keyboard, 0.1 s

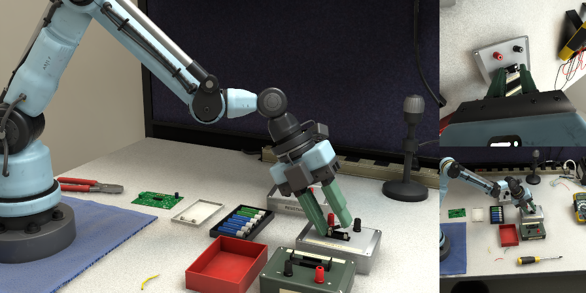R 177 361 737, 46 86 -23, 77 -51 -38, 31. Camera 421, 0 30 95, 100 1 0

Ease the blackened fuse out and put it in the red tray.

> d1 r5 s1 i1 j2 x9
